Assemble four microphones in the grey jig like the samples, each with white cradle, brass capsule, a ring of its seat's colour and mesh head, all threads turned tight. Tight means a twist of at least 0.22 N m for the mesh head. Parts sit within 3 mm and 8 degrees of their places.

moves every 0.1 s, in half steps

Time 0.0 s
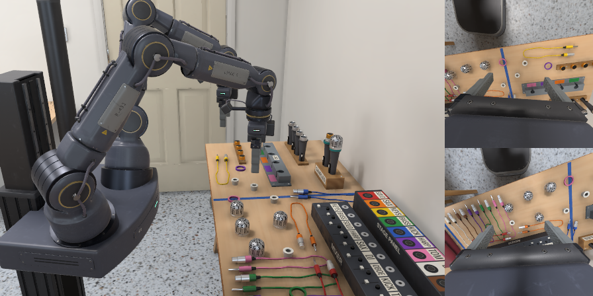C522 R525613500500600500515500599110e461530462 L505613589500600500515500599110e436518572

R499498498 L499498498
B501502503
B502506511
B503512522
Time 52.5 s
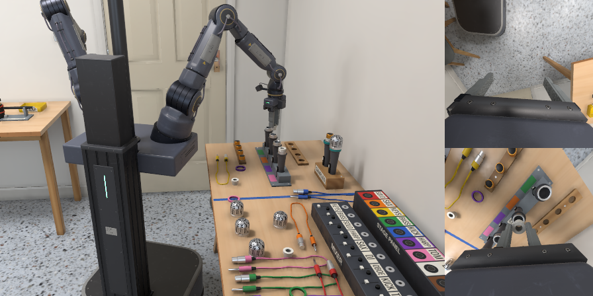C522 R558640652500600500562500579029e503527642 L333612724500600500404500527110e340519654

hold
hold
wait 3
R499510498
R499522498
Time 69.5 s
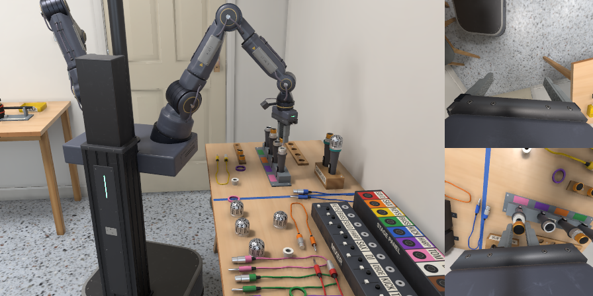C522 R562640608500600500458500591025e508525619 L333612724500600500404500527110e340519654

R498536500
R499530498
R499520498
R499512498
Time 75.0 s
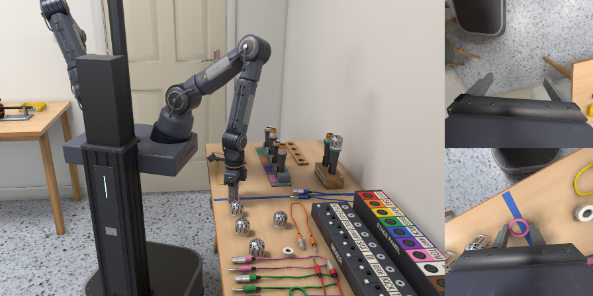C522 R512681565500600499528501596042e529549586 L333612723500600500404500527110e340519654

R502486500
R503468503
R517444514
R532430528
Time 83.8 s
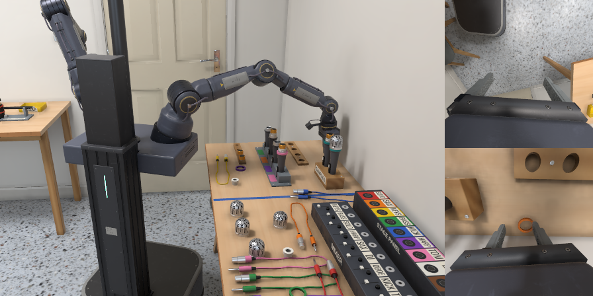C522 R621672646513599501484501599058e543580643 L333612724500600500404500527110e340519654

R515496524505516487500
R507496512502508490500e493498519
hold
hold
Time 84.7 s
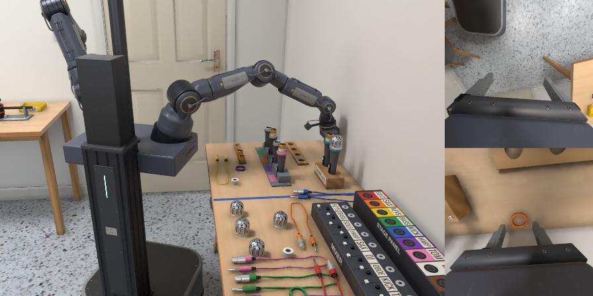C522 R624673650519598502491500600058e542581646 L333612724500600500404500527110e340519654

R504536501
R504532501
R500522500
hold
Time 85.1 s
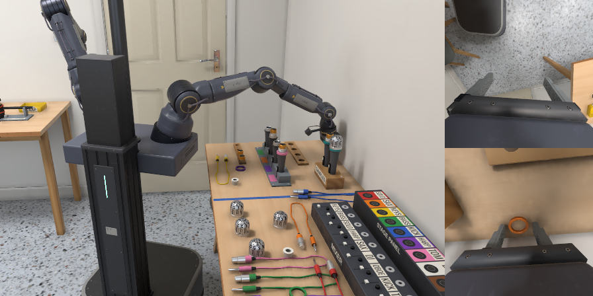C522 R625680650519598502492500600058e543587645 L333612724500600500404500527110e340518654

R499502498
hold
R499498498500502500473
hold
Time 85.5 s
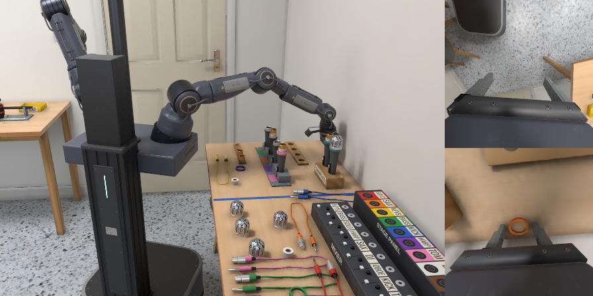C522 R625681650519598502492500600058e543588645 L333612724500600500404500527110e340518654

R498498500500500500500
hold
hold
hold
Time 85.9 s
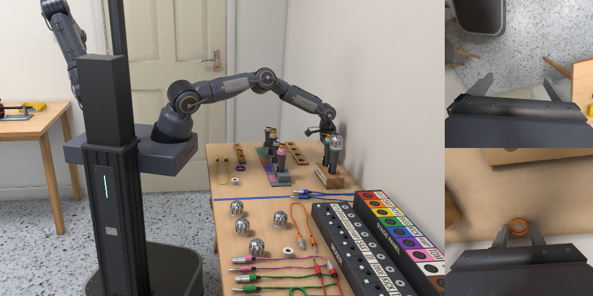C522 R624681650519598502492500600042e543588645 L333612724500600500404500527110e340518654

hold
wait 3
R494482499
R488462499
R471436499
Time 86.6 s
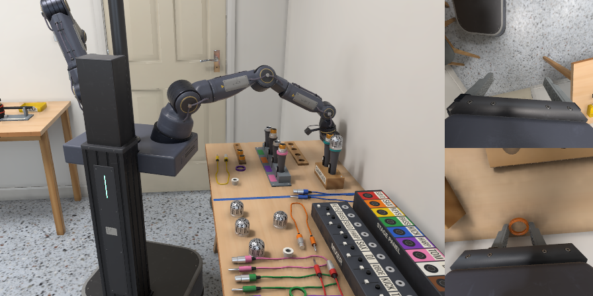C522 R624677650519598502492500600042e542584645 L333612724500600500404500527110e340518654

R453418499
R435412499
R420418499
R414426500
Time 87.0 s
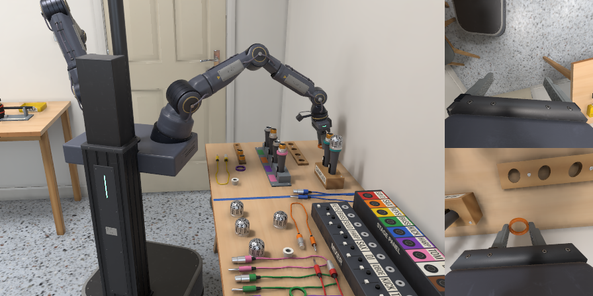C522 R612661650520598502492500600042e534562648 L333612724500600500404500527110e340518654

R411426501
R413428502
R413428502
R411432501
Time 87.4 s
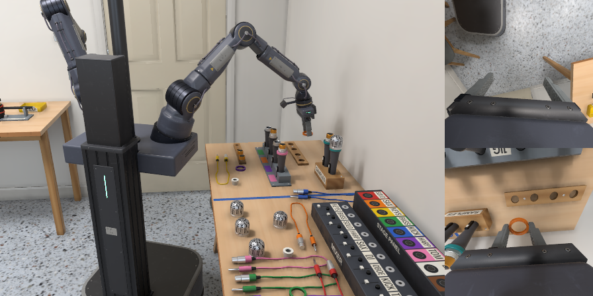C522 R594646651520598502492500600042e520541647 L333612724500600500404500527110e340518654

R407440500e423428486
R405456502
R403468503
R404484504
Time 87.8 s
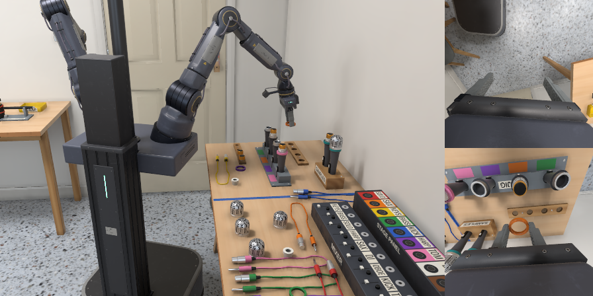C522 R574637651520598502492500600042e504528642 L333613724500600500404500527110e340518654

R411496503
R429502503
R452502503
R475500500
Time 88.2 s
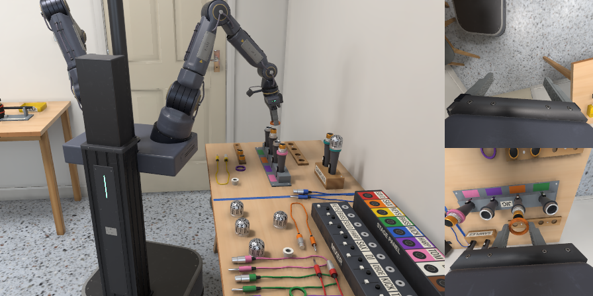C522 R559636652519598502492500600042e495522638 L332613724500600500404500527110e340518654

R492500498
hold
hold
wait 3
R500512498
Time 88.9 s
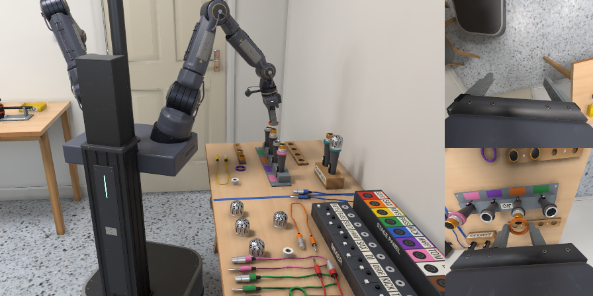C522 R558637652519598502492500600042e495522638 L333613724500600500404500527110e340518654

R501528496
R501540496
R500544498
R500544498
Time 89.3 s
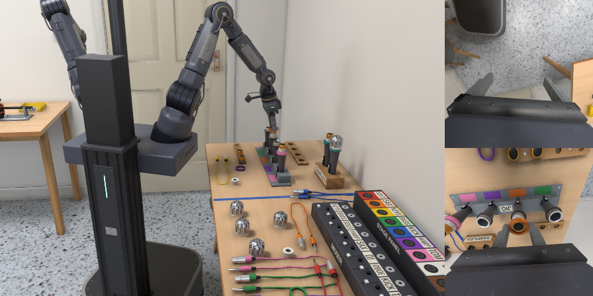C522 R558644652519598501492500600042e500525642 L333613724500600500404500527110e340518654

R499540498
R499532498
R500522498
R500512498
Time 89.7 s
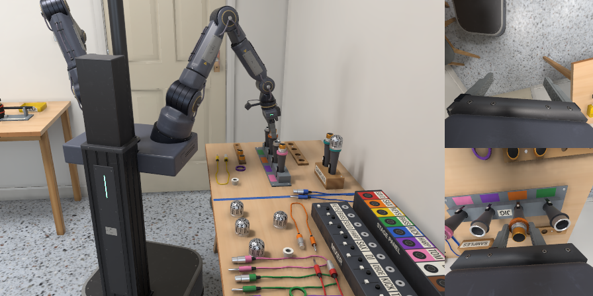C522 R558651652519598501492500600042e504529645 L333612724500600500404500527110e340518654

hold
R499500498
hold
R499500498500500500516
hold
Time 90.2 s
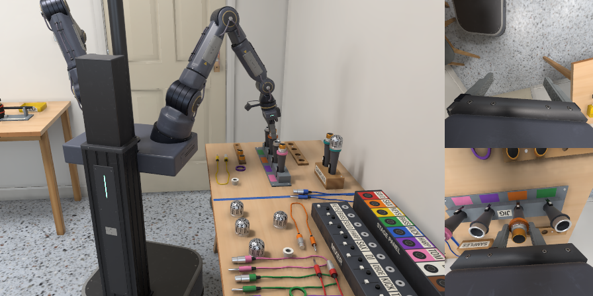C522 R558652652519598502492500600042e504529645 L332613724500600500404500527110e340518654

hold
hold
R500498498
hold
hold
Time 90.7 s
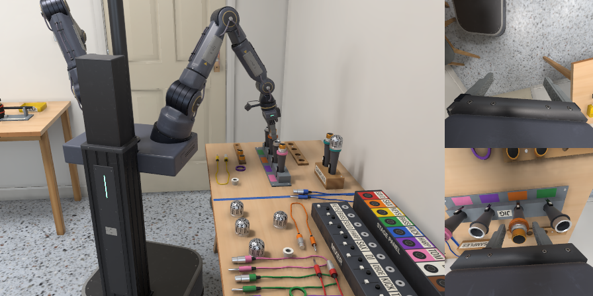C522 R558652652519598502492500600058e504529645 L332612724500600500404500527110e340518654

R499482498500500502500
R499462498499500504503
R496432493501500504500
R490416481501500504500
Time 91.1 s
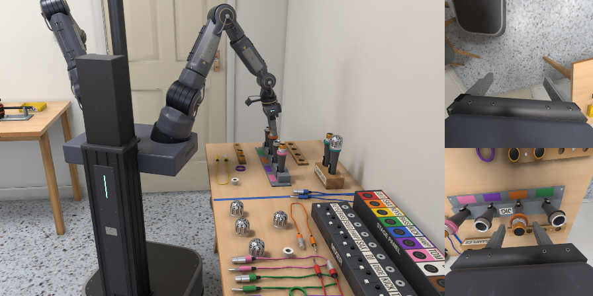C522 R558645652517598501492500600061e500525642 L333613724500600500404500527110e340518654

R477436449499500504500
R467472416499500504500
R461502398499500504500
R458516393499500504500
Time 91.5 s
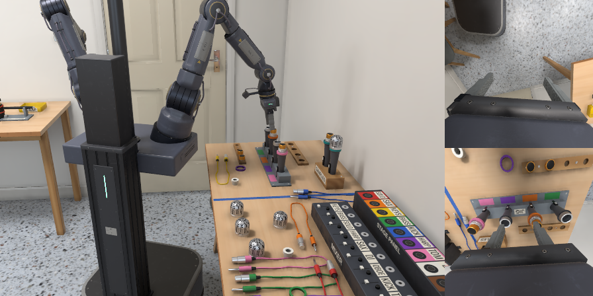C522 R552637637515599501492500600061e494519625 L332613724500600500404500527110e340518654

R457522395499500506500
R458524393
R458524393499502504500
R457522397499502504500
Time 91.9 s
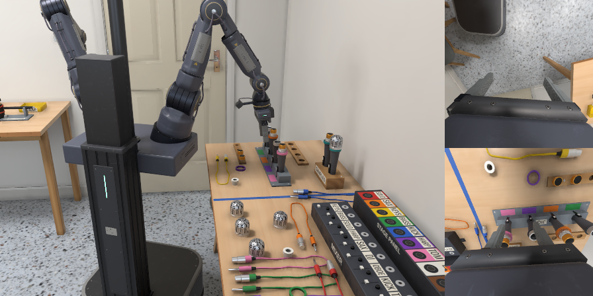C522 R544642615512599501492500600061e494518611 L333612723500600500404500527110e340518654

R458520399499500504500
R460522400499500504500
R460522400499500506500e540516538
R459524397499500506500e557526538
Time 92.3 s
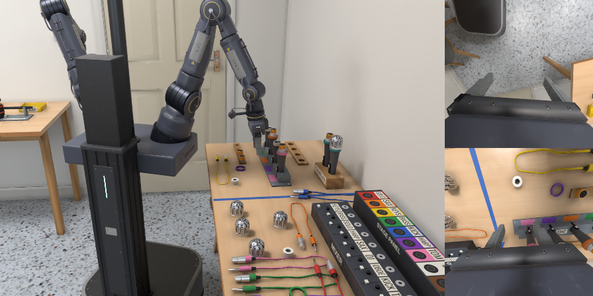C522 R535646594509600501493500600061e497519613 L332613723500600500404500527110e340518654

R462522400e563532519
R464522403500500502500
R462520402499500504500
R461520398499500504500
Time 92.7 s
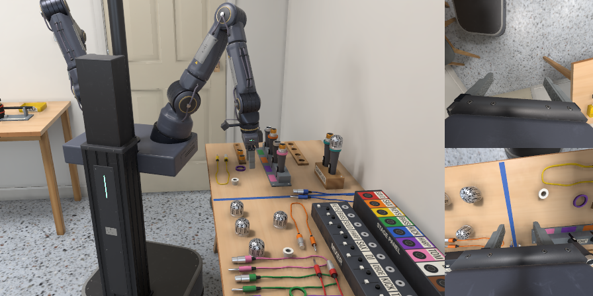C522 R527651574506600501493499600061e511526614 L332612723500600500404500527110e340519654

R457522395499500504500
R457522395499500504500
R457524395499500504500
R460524400499500504500
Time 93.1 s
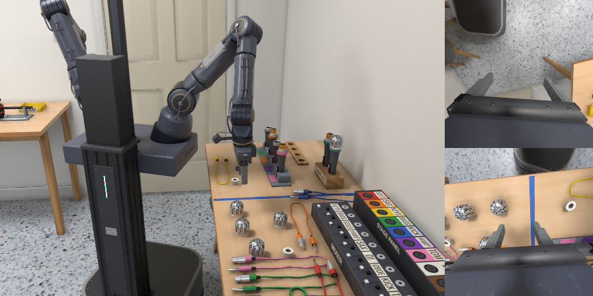C522 R519655553503600501493499600061e524538603 L333612723500600500404500527110e340519654

R466528420499500506500
R479528452e529546464
R490522481
hold
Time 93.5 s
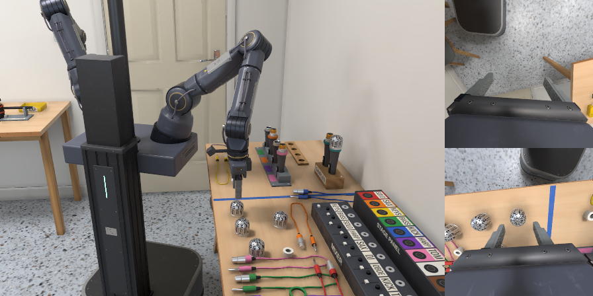C522 R514661541501600501493499600061e530547594 L333612723500600500404500527110e340519654

R499500498
hold
hold
R500500500
R500500500500500502500
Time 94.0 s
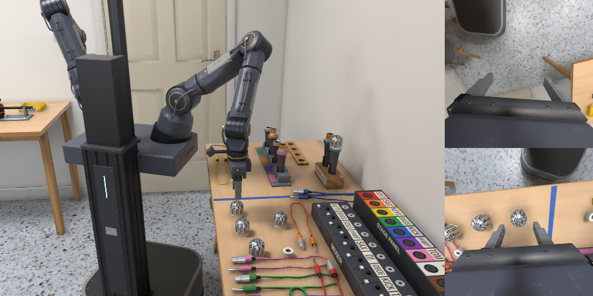C522 R514661541501600500493500600061e530548594 L333612723500600500404500527110e340519654

R500504500
R500516498
R500534498
R500560498
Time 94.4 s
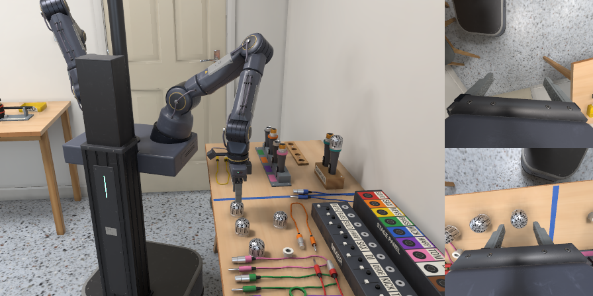C522 R514665541500600500493500600061e532550592 L332612723500600500404500527110e340519654

R500576498
R498564500
R498542500
R498518500
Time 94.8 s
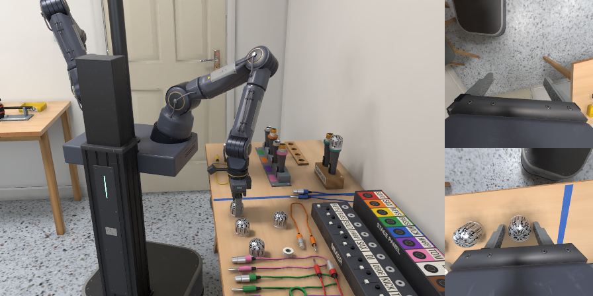C522 R514678540500600500493500600061e535560586 L333612723500600500404500527110e340519654

R500506500
hold
R500498500500500500472
hold
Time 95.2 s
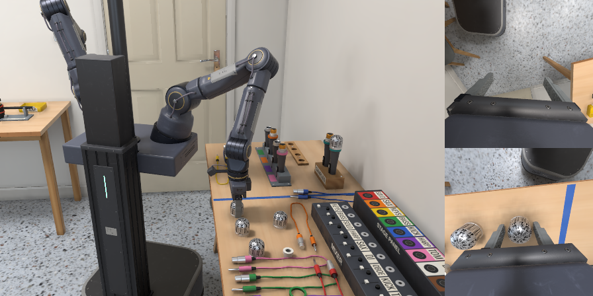C522 R514679540500600500493500600061e536560586 L333612723500600500404500527110e340519654

hold
hold
hold
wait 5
R500500502
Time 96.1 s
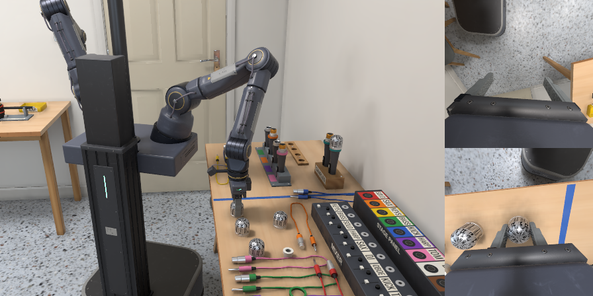C522 R514679540500600500493500600045e536560586 L333612723500600500404500527110e340519654

hold
R500500502
hold
hold
R503488505500494500500
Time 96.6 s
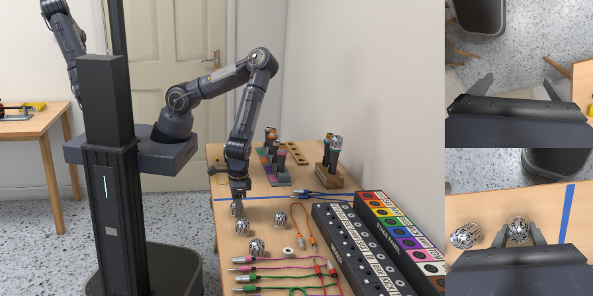C522 R514679541500600500493500600045e536560586 L333612723500600500404500527110e340519654

R509474514500484500500
R523458534500460500500
R538448555500436500500
R551446570500422500500e472430572
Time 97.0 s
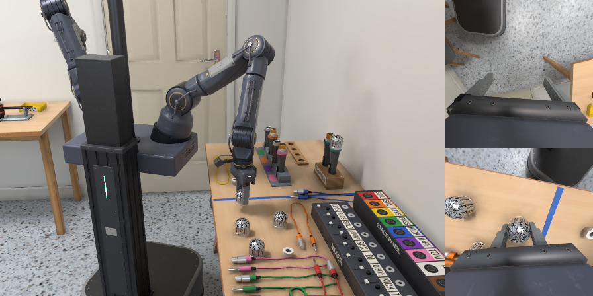C522 R520670549500600500460500592045e533551594 L333612723500600500404500527110e340519654

R555446577500420500500e466432572
R555448579500418500500e457434566
R553448577500418500500e451438556
R556450575502418500500
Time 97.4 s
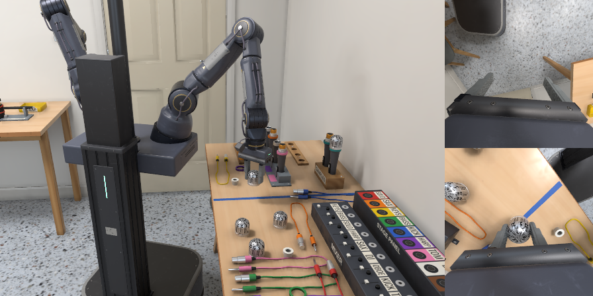C522 R532659565500600499415500553045e524537607 L333612723500600500404500527110e340518654

R555448577502418500500
R553448577500420500500
R555448577500418498500
R556450575502418500500
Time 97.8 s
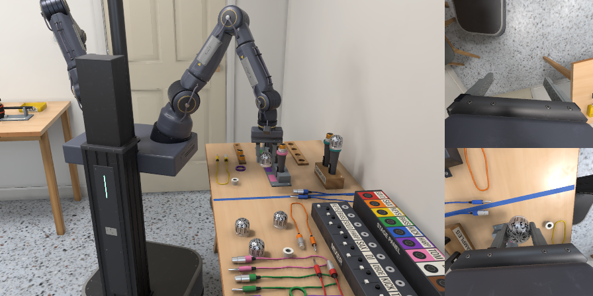C522 R543648582500600500400500497045e512527614 L332613724500600500404500527110e340518654

R554450573502420500500
R555448577500418500500
R553450577500420500500
R553452577500420500500
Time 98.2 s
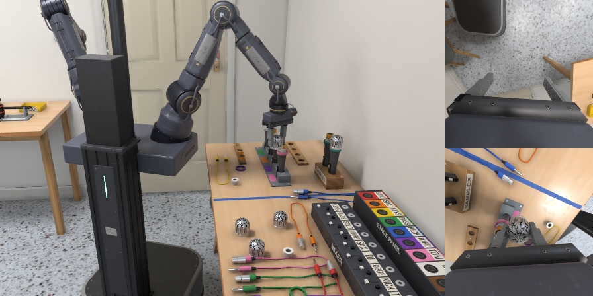C522 R555638598500600499419499442045e504522614 L332612723500600500404500527110e340518654

R550462568502428500500
R537480550502446500500
R522498530500468500500
R509506513500486498500
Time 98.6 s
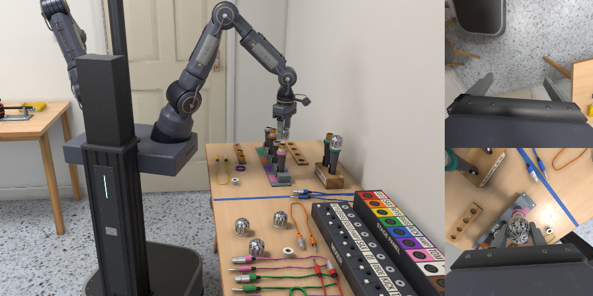C522 R562635607499600499443499418045e505523615 L333612724500600500404500527110e340518654

R501502502
hold
hold
hold
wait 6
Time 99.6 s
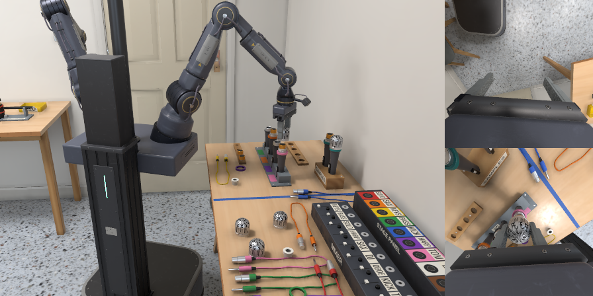C522 R562635608500600500443500418045e505523615 L333612724500600500404500527110e340518654

R499510498500492500500
R499522498500482500500
R499532498500474500500
R500538498500472500500
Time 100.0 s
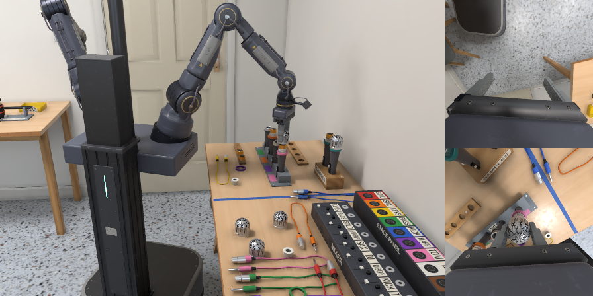C522 R562639607500600500453500412045e508524616 L333612724500600500404500527110e340518654

R499538498500474500500
R498534500500478500500
R499524498500486500500
R499518498
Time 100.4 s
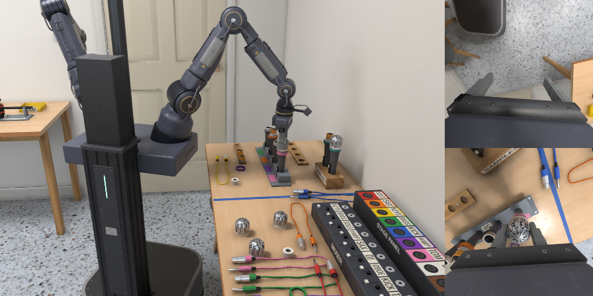C522 R562646607500600500467499405045e513527618 L333612724500600500404500527110e340518654

R500508498
R498502500
hold
hold
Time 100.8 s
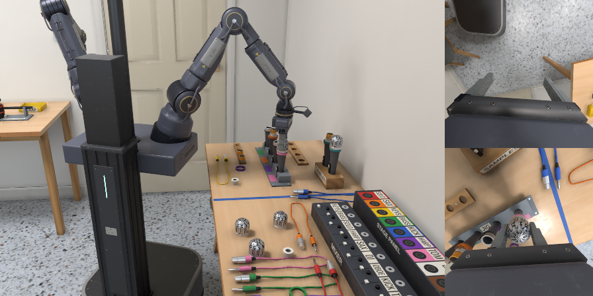C522 R562647607500600500468500405045e513528618 L332613724500600500404500527110e340518654

R500502500500538500500e501502488
R500502500500576500500
R499502498502600500500
R498502500500610500500
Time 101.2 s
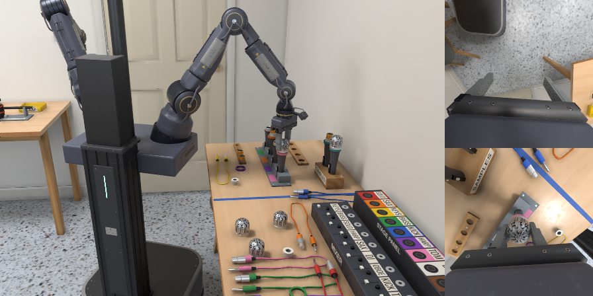C522 R562647607500600500425500434045e513528617 L332612723500600500404500527110e340519654

R500502500500616500500
R500502500500620500500
R500502500500618498500
R500502500500618498500e505506532
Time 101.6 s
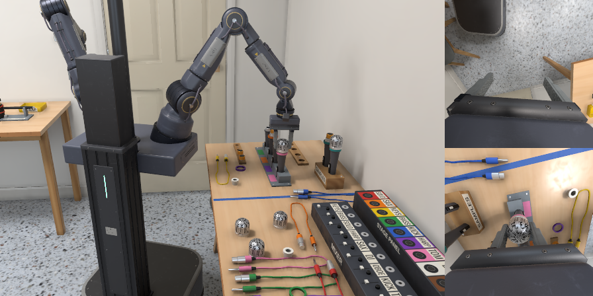C522 R562647607499600500401500513045e514529622 L332612724500600500404500527110e340519654

R500502500500616498500
R502502500500616498500
R502502500500618498500
R502502500500616498500
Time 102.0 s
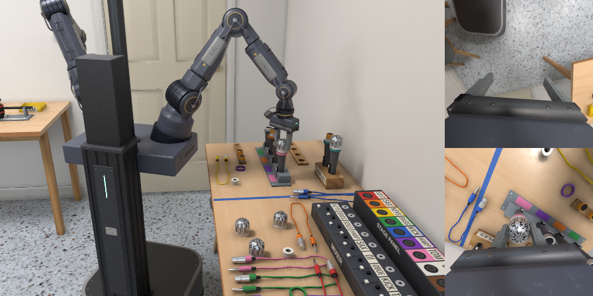C522 R561647607499600500443500582045e515530628 L332613724500600500404500527110e340518654

R502502500500620498500e506516545
R502502499500618498500
R500502498499618498500
R500502498499618498500
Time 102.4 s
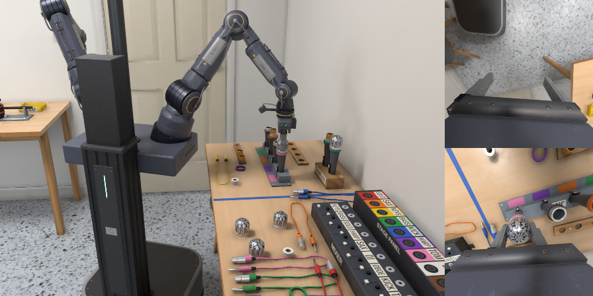C522 R561647607499600500522500598045e516533637 L332613724500600500404500527110e340518654

R500502498498618500500
R500502498498616500500e508532553
R500502498498616500500
R500502498498618500500
